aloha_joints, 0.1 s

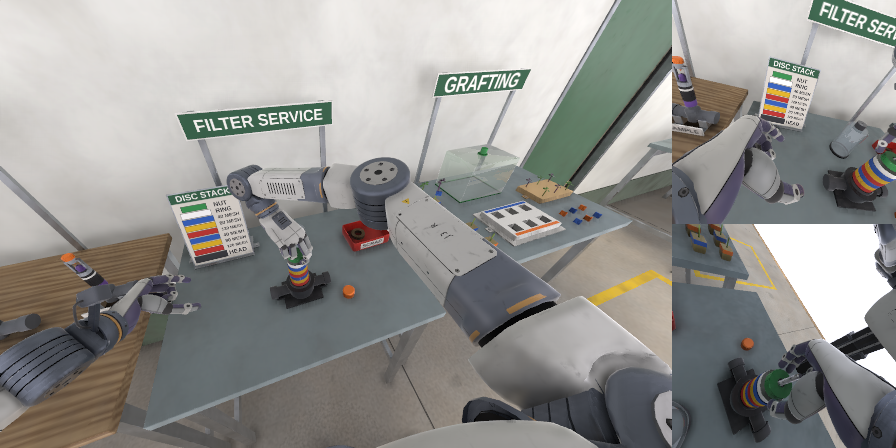R joints 92 1 -106 51 110 -115 -167, 558 -64 184, 0 0 -100, -81 -58 0, 49, tips 15 14 124, 24 79 125, 6 79 125, -10 40 66, -22 40 59. L joints 25 69 -42 128 32 -38 103, 515 192 193, 26 -72 -64, -94 -33 -1, 49, tips 15 -3 124, 15 -90 126, 6 -43 74, -10 -40 66, -21 -39 60. Torso joints 729. Base. Camera 129 -29 649, 71 -26 -65, -34 -94 0
[0.440, 1.205, -0.734, 2.226, 0.557, -0.661, 1.805, 0.51, 0.015, -0.003, 0.124, 0.015, -0.090, 0.126, 0.006, -0.043, 0.074, -0.010, -0.040, 0.066, -0.021, -0.039, 0.060, 1.607, 0.021, -1.851, 0.886, 1.926, -2.010, -2.908, 0.51, 0.015, 0.014, 0.124, 0.024, 0.079, 0.125, 0.006, 0.079, 0.125, -0.010, 0.040, 0.066, -0.022, 0.040, 0.059, 0.729, 0.000, 0.000, 0.000]

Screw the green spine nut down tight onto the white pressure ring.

[0.440, 1.205, -0.733, 2.226, 0.556, -0.661, 1.805, 0.50, 0.015, -0.002, 0.124, 0.015, -0.090, 0.126, 0.006, -0.043, 0.074, -0.010, -0.040, 0.066, -0.021, -0.039, 0.060, 1.605, 0.021, -1.851, 0.883, 1.928, -2.009, -2.899, 0.47, 0.015, 0.020, 0.124, 0.024, 0.073, 0.125, 0.006, 0.073, 0.125, -0.010, 0.040, 0.066, -0.022, 0.040, 0.059, 0.729, 0.000, 0.000, 0.000]
